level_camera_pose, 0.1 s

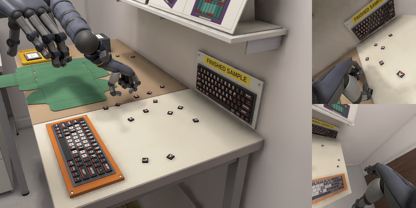R -219 172 515, 0 100 0, 95 0 -32, 96, tips 15 -12 123, 21 106 124, 4 106 125, -13 107 122, -28 104 102. L -107 448 896, 4 100 -7, -88 0 -48, 15, tips 17 -25 106, 17 -68 108, 6 -44 74, -10 -40 66, -21 -39 59. Base. Camera 485, 0 47 88, 100 0 0
R445543379500600500595500468096t500500500i500500500m500500500r500500500l500500500 L473612474504600493412500452015t500500500i500500500m500500500r500500500l500500500 B500500500

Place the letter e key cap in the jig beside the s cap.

L480616484506599489413500451016t500500501i500500499m500500499l500500499
